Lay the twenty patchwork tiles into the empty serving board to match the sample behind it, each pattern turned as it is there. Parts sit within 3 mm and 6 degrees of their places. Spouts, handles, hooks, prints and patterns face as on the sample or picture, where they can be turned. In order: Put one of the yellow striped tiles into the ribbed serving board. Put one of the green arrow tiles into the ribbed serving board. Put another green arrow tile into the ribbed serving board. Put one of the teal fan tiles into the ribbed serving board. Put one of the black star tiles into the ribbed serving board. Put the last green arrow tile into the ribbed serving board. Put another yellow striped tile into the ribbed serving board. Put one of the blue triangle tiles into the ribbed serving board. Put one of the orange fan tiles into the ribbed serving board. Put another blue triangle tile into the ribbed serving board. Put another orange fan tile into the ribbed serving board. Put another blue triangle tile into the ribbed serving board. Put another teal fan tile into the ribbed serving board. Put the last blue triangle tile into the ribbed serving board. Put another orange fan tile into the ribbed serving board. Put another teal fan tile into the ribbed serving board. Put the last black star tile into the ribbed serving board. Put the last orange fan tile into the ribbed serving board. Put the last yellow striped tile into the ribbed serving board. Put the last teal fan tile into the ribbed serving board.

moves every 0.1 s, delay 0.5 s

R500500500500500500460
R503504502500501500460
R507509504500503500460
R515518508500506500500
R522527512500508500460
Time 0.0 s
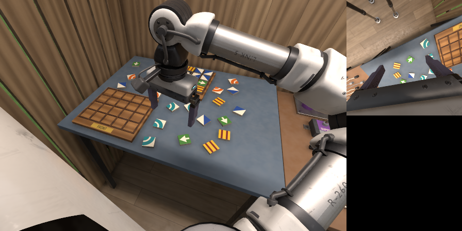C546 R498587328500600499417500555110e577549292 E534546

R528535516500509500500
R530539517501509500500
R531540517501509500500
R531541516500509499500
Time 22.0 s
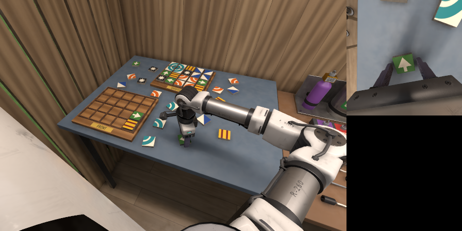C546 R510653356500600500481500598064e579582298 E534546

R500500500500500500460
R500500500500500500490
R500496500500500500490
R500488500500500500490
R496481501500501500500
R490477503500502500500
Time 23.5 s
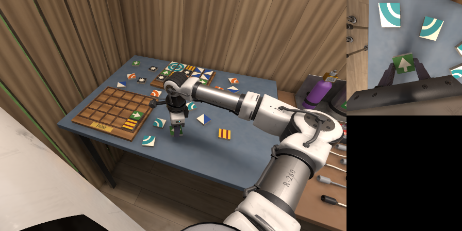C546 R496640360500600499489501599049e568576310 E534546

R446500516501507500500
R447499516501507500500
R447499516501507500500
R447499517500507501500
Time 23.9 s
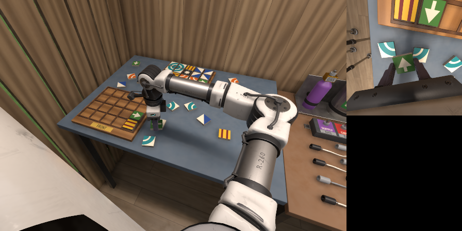C546 R475639367501600500499500600049e550576322 E534546

R446500517500506501500
R447500517501506501500
R447500516501507500500
R448500516501507500500
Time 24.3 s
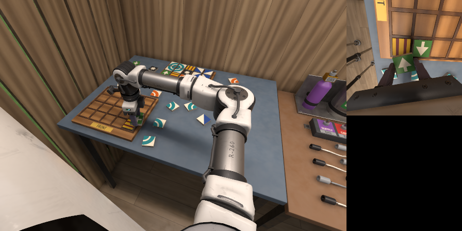C546 R454639373501600500509500600049e529576330 E534546

R451502515501507500500
R458504514501507501500
R466506512501507501500
R476507509501506500500
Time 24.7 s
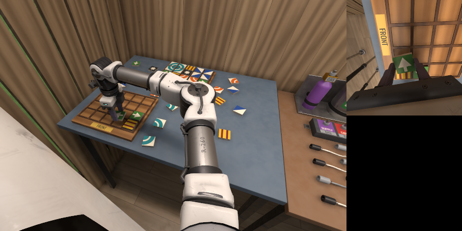C546 R432639380500600499519501598049e506577332 E534546

R485508505500505500500
R493507503500504500500
R498506502
R500504501
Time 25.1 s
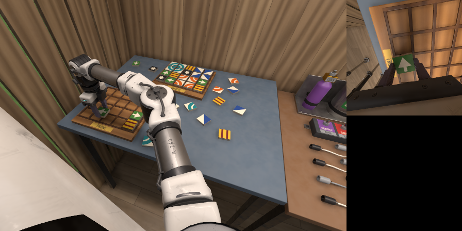C546 R414640386500600500528500596049e482579328 E534546

hold
hold
hold
R500500500
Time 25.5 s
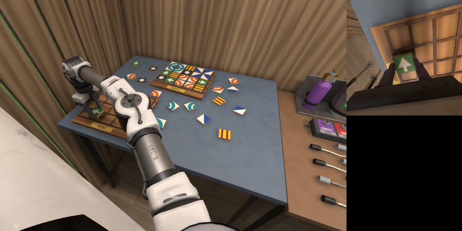C546 R408643388500600500535500594049e473581325 E534546

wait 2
R500503500
R500506501
R500509501500499500500
R500509501
R500508500
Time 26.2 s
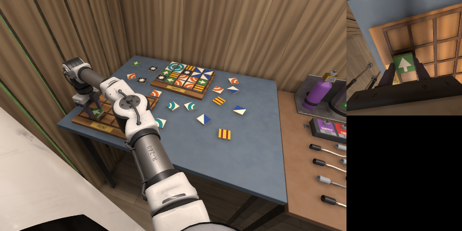C546 R408644388500600500535500594049e473581325 E534546

R500506500
R500504500
hold
hold
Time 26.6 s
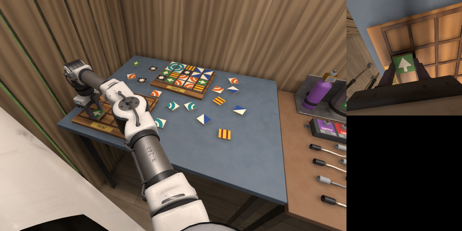C546 R408647388500600500534500594049e472583325 E534546

R500503500500500500515
hold
hold
hold
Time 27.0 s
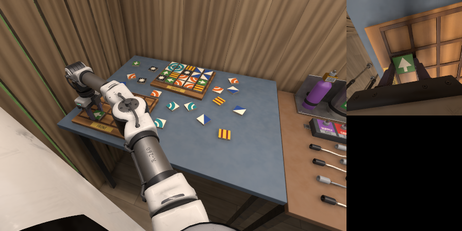C546 R408648388500600500534500594049e472583325 E534546

hold
hold
R500497500
R500491500
R503485498
